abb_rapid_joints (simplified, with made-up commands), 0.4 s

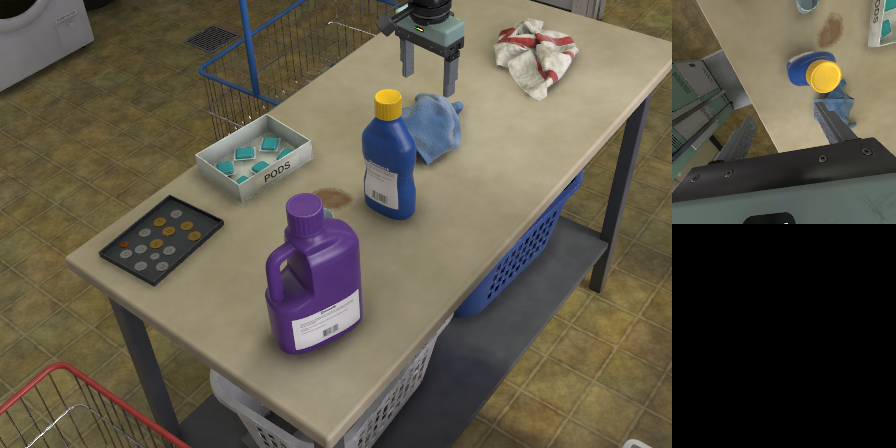R joints -29 36 -24 89 16 59 97, 759 -8 322, 0 -1 -100, 99 -12 1, 82. Torso joints 861. Camera 100 977 1092, 49 -54 -68, -77 -63 -6
MoveAbsJ [-28.5,35.7,-24.5,89.0,15.9,58.6,96.9], v10, fine, tool0;
g_MoveTo 82.0;
Set_torso [860.5];

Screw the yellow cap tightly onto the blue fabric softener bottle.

MoveAbsJ [-28.6,35.6,-24.5,89.2,15.8,58.6,96.9], v10, fine, tool0;
